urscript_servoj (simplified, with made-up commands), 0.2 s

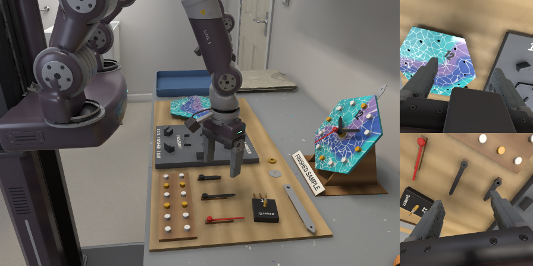R joints 6 25 24 110 2 21 -44, 397 -221 95, -1 1 -100, -60 80 1, 78. L joints 7 35 10 99 0 37 -7, 476 239 141, 0 0 -100, 0 -100 0, 94. Torso joints 716. Base. Camera 262 -889 530, 11 88 -46, 99 -12 0
right: servoj([0.1009, 0.4427, 0.4105, 1.9282, 0.0273, 0.3663, -0.7708])
right: rq_move(43)
left: servoj([0.1218, 0.6023, 0.1683, 1.7206, 0.0012, 0.6500, -0.1229])
left: rq_move(0)
set_torso([0.716])
set_base([0.000, 0.000, 0.0000])

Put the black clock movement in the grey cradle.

right: servoj([0.2035, 0.5682, 0.3503, 1.7477, 0.0026, 0.4672, -1.2252])
left: servoj([0.1216, 0.6024, 0.1684, 1.7208, 0.0004, 0.6503, -0.1219])
